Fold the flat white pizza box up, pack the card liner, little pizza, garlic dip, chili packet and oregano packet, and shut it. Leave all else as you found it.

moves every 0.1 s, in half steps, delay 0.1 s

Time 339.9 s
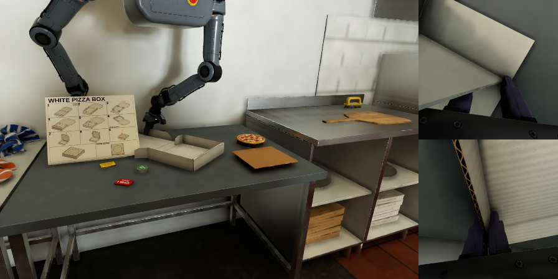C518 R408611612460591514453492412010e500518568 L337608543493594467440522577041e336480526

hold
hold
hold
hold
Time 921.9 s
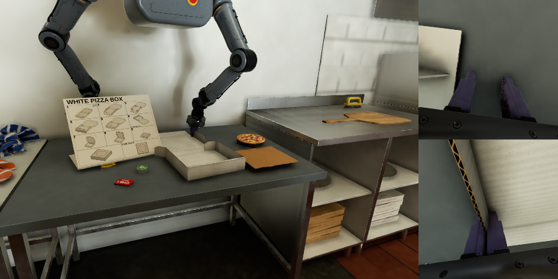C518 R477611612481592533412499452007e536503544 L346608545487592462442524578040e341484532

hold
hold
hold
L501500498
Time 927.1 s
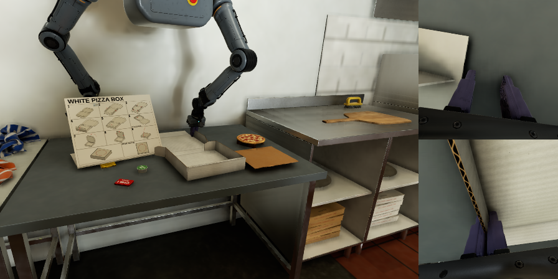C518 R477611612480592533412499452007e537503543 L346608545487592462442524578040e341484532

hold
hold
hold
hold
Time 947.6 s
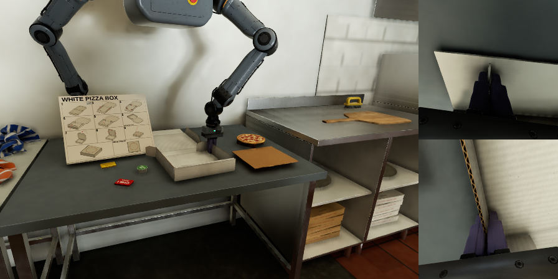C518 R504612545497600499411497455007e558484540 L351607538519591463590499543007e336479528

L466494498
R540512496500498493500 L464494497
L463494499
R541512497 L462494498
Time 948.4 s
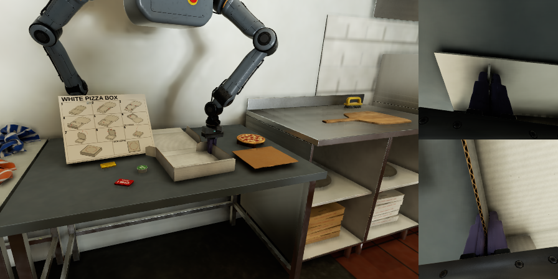C518 R504612544497600499411497454007e558484540 L351607538519591463590499543008e335479527

hold
hold
hold
R544512500
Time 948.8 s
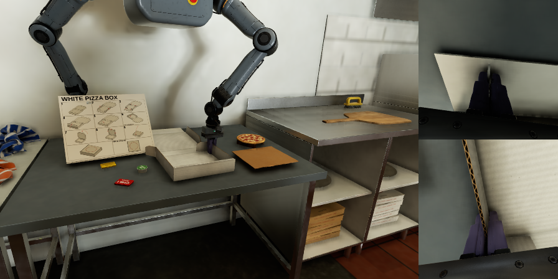C518 R504612543497600499411497454007e558484540 L351607538519591463590499543007e335479527

hold
hold
hold
hold
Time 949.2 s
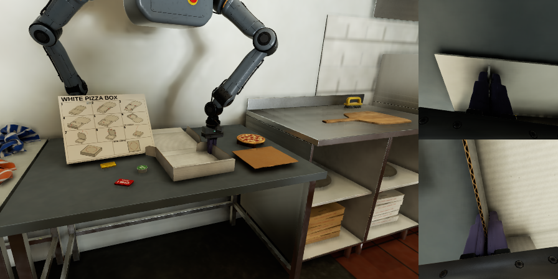C518 R504612543497600499411497454007e558484540 L351607538519591463590499543007e335479527

hold
hold
L461494500
R545512499
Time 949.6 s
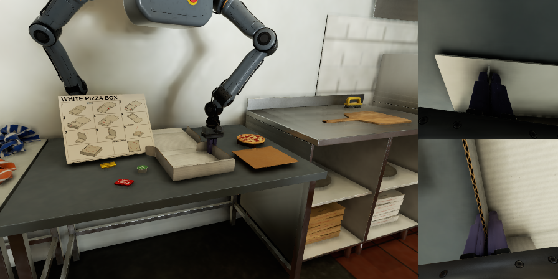C518 R504612543497600499411496455007e558484540 L351607537519591463590499544007e335479527

L459494499
R546512497 L459494499
L458494501
R548512498
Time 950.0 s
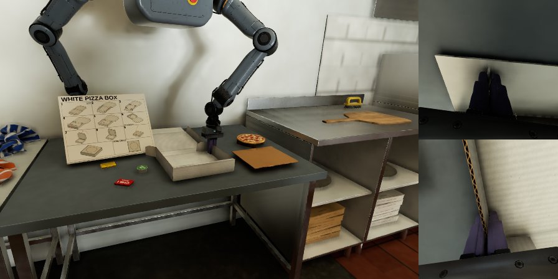C518 R504612543497600499411496455007e558484540 L351607538519591463590499544007e335479527

R549512496 L455496501
hold
R549512496
R550512497 L455494501
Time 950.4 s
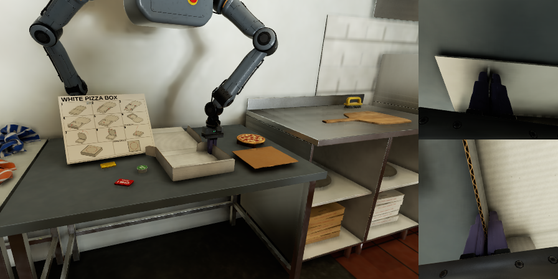C518 R504612543497600499411496455007e558484539 L351607538520591463590499544007e336479528

R550512497
R550514497
R551514496 L454492498
hold
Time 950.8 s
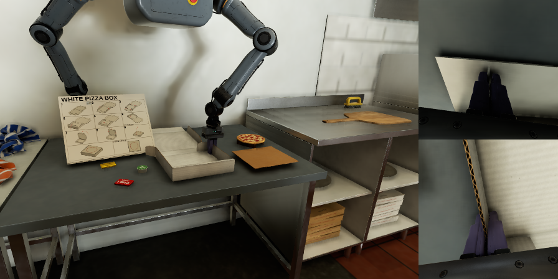C518 R504612543497600499411496455007e558484539 L351607538520591463590498544007e336479528

R553514497
R553514497
R553514497
R553514497502496492500
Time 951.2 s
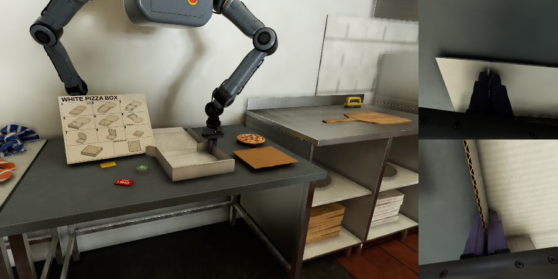C518 R504612542496600499411496455007e558484539 L351607538520591463590498544007e336479528

hold
hold
hold
hold
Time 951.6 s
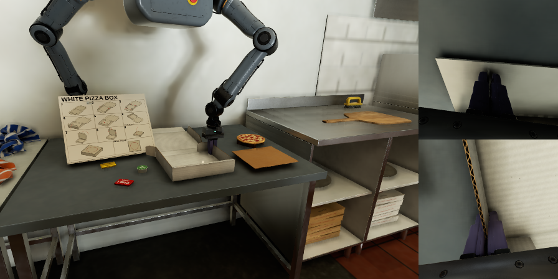C518 R505612542496600499411496455008e558484539 L351607538520591463590498544007e336479528

hold
hold
hold
R549512499
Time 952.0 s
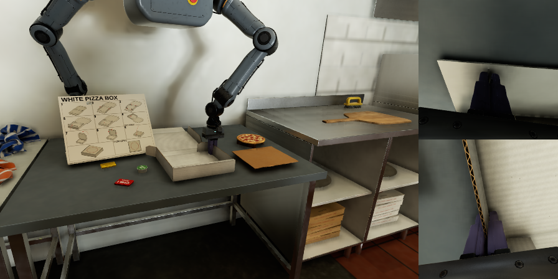C518 R505613542497600499411496455008e558484539 L350607538520591463590498544005e336479528

hold
hold
hold
R548512501
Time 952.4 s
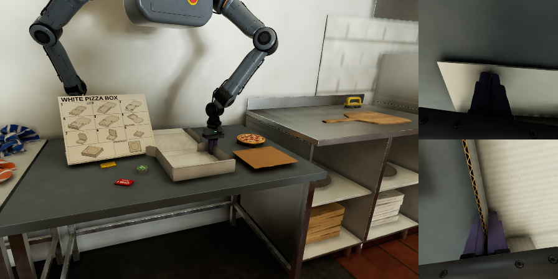C518 R505613542496600499411496455007e558484539 L350607538521591463589498545005e336479528

hold
hold
hold
hold
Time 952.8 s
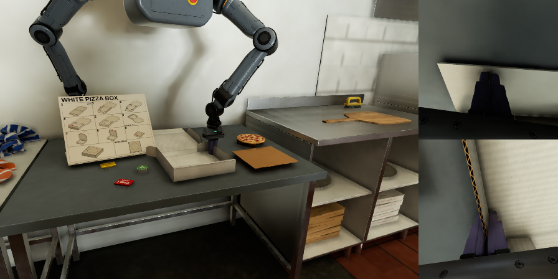C518 R505613542497600499411497455008e558484539 L350607538521591463589498545004e336479528

hold
hold
hold
hold
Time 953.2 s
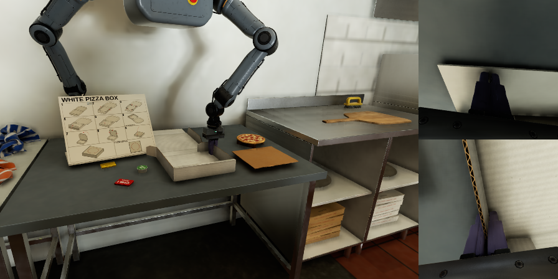C518 R505613542496600499411496455008e558484539 L350607538522590463589497545004e335479528

hold
hold
hold
hold
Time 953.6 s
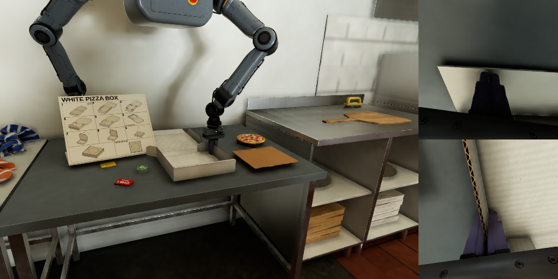C518 R505613542497600499411497455008e558484539 L350607538522590463589497545004e336479528

hold
hold
hold
hold
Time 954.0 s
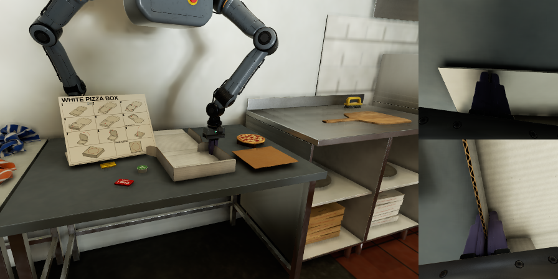C518 R506613542496600499411496455007e558484539 L350607538522590463589497545003e336479528

hold
hold
hold
hold
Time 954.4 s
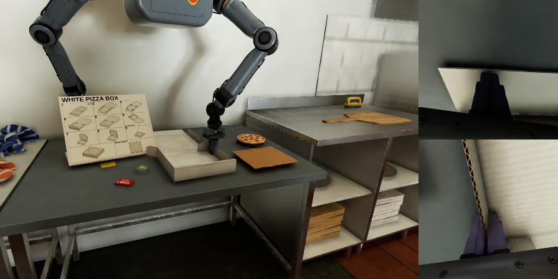C518 R506613542496600499411496455007e559484539 L350607538522590463589496545003e336479528

hold
hold
hold
hold
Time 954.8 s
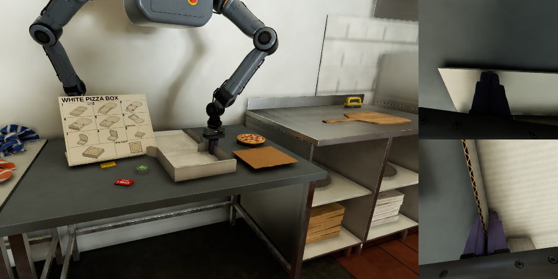C518 R506613542496600499411496455007e559484539 L350607538522590463589496545003e336479528

hold
hold
hold
R501500498500500500500 L500500500
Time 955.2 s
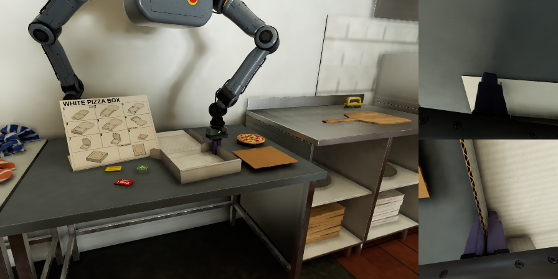C518 R510613542498600499411498454007e560482540 L345606538517591463590500543000e335478528

hold
hold
R499500502
hold
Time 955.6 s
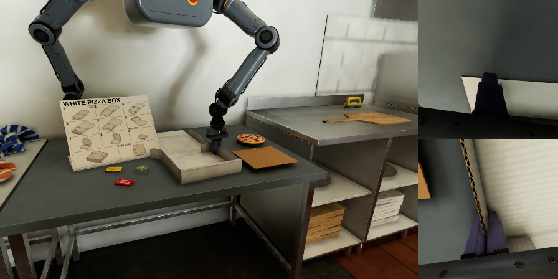C518 R510613542498600499412498453007e560482540 L345606538517591463590500543000e335478528

hold
hold
hold
hold
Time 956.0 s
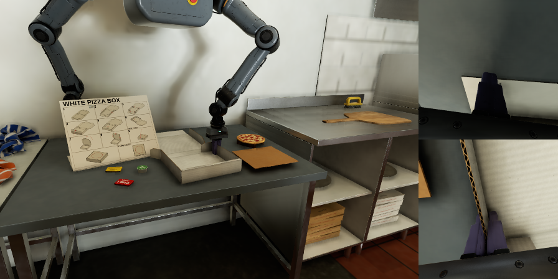C518 R510612542498600499412498453007e560482540 L345606538517591463590500543000e335478528

hold
hold
hold
hold
hold
